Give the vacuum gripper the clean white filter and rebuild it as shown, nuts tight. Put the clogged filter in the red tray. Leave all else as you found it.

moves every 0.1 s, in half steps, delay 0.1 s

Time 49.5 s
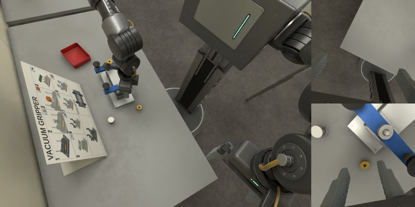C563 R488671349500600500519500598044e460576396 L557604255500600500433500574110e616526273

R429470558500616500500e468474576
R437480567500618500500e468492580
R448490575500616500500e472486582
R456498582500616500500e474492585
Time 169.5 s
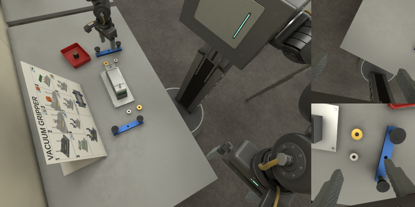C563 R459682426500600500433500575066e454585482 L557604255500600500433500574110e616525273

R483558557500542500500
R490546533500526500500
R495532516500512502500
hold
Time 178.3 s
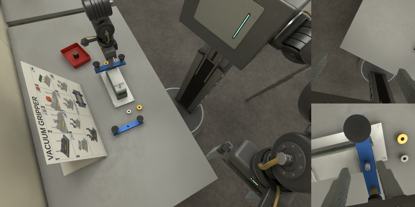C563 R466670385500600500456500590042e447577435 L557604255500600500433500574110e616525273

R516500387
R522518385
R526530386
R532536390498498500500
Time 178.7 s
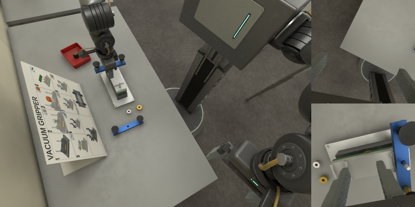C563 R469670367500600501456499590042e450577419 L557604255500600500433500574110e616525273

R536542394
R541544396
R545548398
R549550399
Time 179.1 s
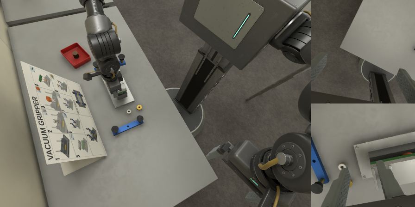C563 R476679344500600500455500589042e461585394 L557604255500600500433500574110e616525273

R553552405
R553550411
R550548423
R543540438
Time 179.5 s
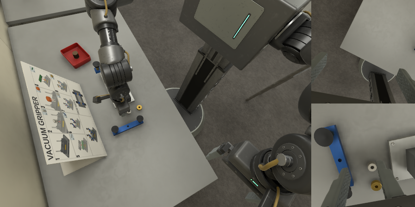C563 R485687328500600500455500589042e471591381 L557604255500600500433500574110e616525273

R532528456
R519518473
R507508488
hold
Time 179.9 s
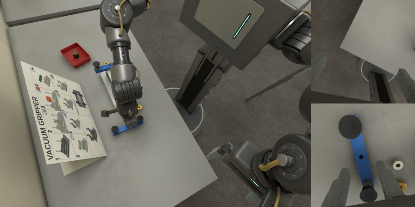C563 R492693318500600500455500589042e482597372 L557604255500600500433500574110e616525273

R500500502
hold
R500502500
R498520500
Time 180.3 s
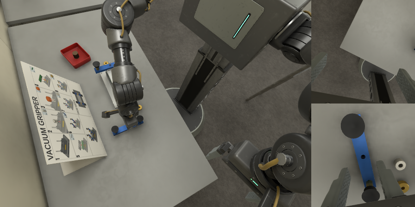C563 R492693318500600500455500589042e482597371 L557604255500600500433500574110e616525273

R498542500
R500556500
R500556500
R500548500
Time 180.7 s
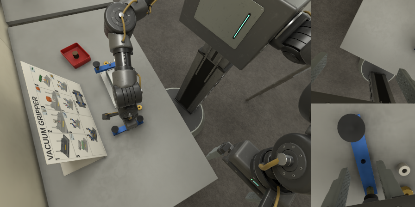C563 R492701318500600500455500589042e486604370 L557604255500600500433500574110e616525273

R500538500
R498522500
hold
hold
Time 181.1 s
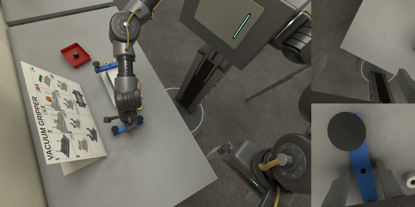C563 R492708318500600500455500589042e488607370 L557604255500600500433500574110e616525273

R500500500
hold
R502500500500502500473
hold
R500500502500500500500
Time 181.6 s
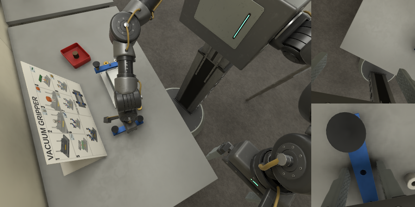C563 R492708317500600500456500590042e488607370 L557604255500600500433500574110e616525273

hold
hold
hold
R500492500
R498474504e486474501
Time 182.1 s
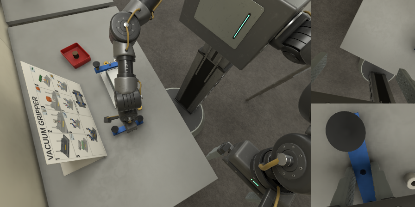C563 R492708318500600500455500589025e487607370 L557604255500600500433500574110e616525273

R497448512
R492424530
R487412551
R481408565
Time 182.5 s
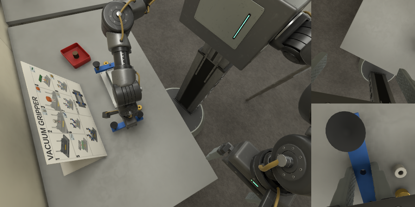C563 R491696322499600499455500589025e478597375 L557604255500600500433500574110e616525273

R480414573
R478416577
R478420581e441434567 Le502500500
R478424585e450420569
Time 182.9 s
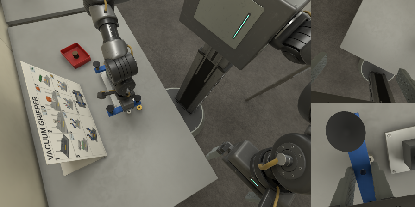C563 R487682335500600499455501589025e468589385 L557604255500600500433500574110e616525273

R479432587e454428573
R477442589e458446576
R478456583
R480478571
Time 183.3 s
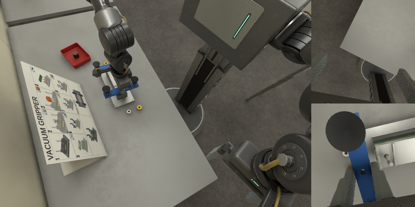C563 R483669351500600499455500589025e458576399 L557604255500600500433500574110e616525273

R487496551
R492510530
R499516514
hold
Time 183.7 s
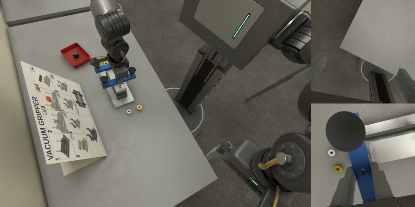C563 R480669360500600500455500589025e454575409 L557604255500600500433500574110e616525273

R500504500
hold
hold
hold
R502500500
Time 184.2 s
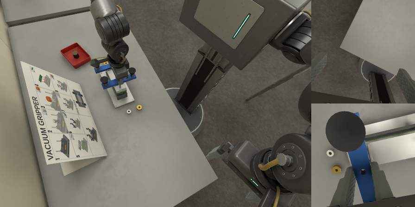C563 R480670360500600500455500589025e454575409 L557604255500600500433500574110e616525273

R502504500
R502508502
R500510502
R500512502
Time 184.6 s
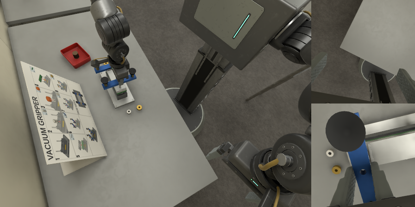C563 R481671360500600500455500589025e454576408 L557604255500600500433500574110e616525273

R500512500
R500512500
R500510500
R500510500
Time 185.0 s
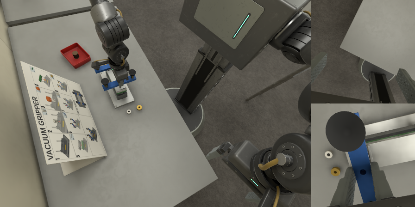C563 R480674360500600500455500589025e454578408 L557604255500600500433500574110e616525273

R500510500
R500510500
R502512500
R502512500
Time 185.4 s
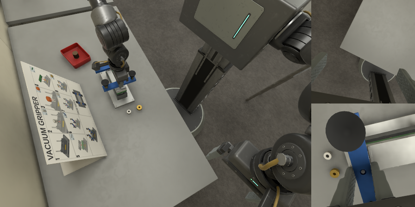C563 R480676360500600500455500589025e454580408 L557604255500600500433500574110e616525273

R502516502
R502520502
R500500500
hold
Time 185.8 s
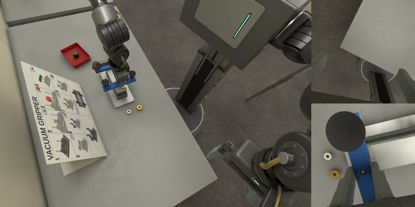C563 R481676360500600500455500589025e454580408 L557604255500600500433500574110e616525273

hold
hold
hold
hold
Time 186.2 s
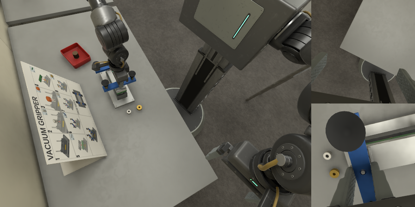C563 R480676360500600500455500589025e454580408 L557604255500600500433500574110e616525273

R502498502
hold
R502500502
R504500502
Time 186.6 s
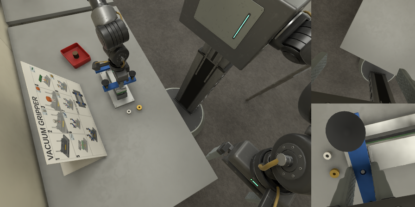C563 R481676360500600500455500589025e454580408 L557604255500600500433500574110e616525273

R504500502
hold
R502502500
R500504500
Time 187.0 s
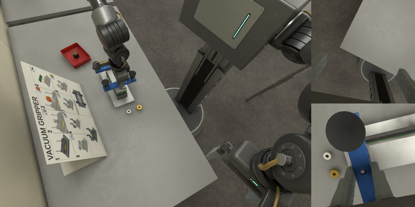C563 R481676361500600500455500590025e454580408 L557604255500600500433500574110e616525273

hold
hold
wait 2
R500500500
R500504500
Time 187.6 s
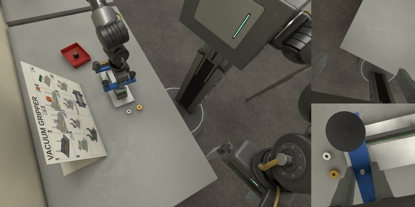C563 R481677361500600500455500589025e454581408 L557604255500600500433500574110e616525273

R500508500
R500510500
R500510500
R500510502
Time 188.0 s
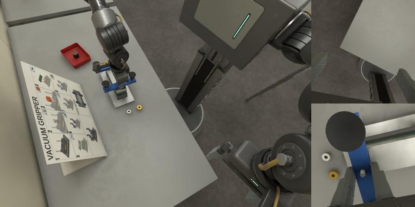C563 R481678361500600500455500589025e454582408 L557604255500600500433500574110e616525273

R500508502
R500508500
R500510500
R500510500
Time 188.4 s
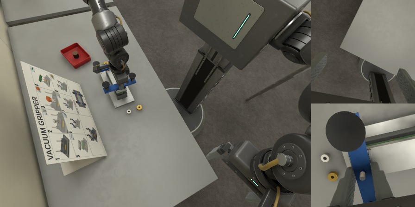C563 R480680361500600500455500590025e454583408 L557604255500600500433500574110e616525273

R500510502
R500506502
hold
hold
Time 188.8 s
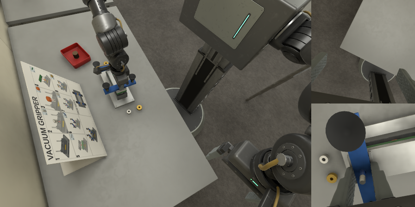C563 R480682361500600500455500589025e454585408 L557604255500600500433500574110e616525273

R500500500500500500514
hold
hold
hold
R500496500
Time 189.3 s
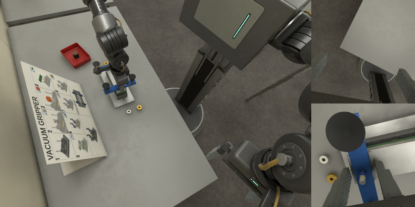C563 R480682361500600500455500589039e454585408 L557604255500600500433500574110e616525273

R500478500
R500456502
R495438510
R485434525
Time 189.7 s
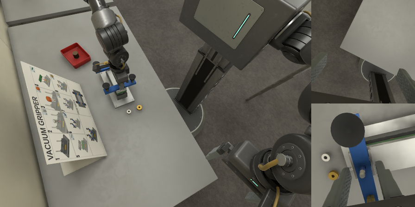C563 R480676361500600500455500589039e453580409 L557604255500600500433500574110e616525273

R469440554
R456454578e477460587
R453474599
R454488609
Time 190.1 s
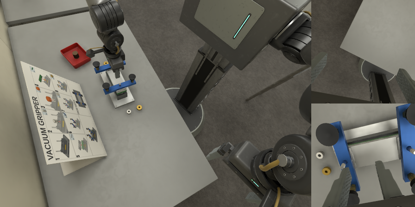C563 R473666374500600499455501589039e449573424 L557604255500600500433500574110e616525273

R464502614
R472512614
R482528613
R488540613
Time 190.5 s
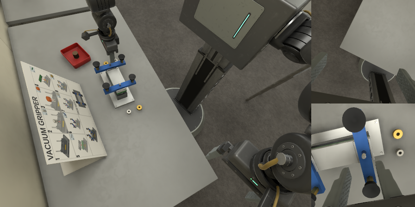C563 R467668396500600499455501589039e447575447 L557604255500600500433500574110e616525273

R496556606e509534596
R501568596
R506586580
R507594562
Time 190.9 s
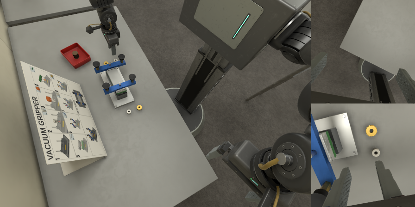C563 R467681414500600500455501589039e449583465 L557604255500600500433500574110e616526274

R506596538
R505586520
R502564506
R500544502
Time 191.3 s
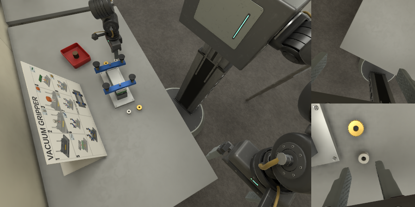C563 R468696419500600500455500589039e450591467 L557604255500600500433500574110e616526274

R500522500
hold
hold
hold
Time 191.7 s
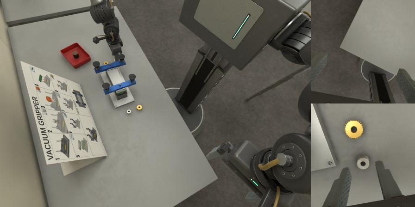C563 R468700420500600500455500589039e450595467 L557604255500600500433500574110e616526274

hold
R500514500
R500528500e499510486
R500536500e499514484
R498530498e501516488
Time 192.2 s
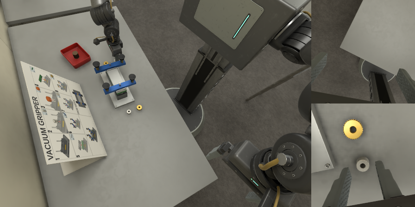C563 R468704420500600500455500589039e450597465 L557604255500600500433500574110e616525273

R500526500
R500522500
hold
R500506500
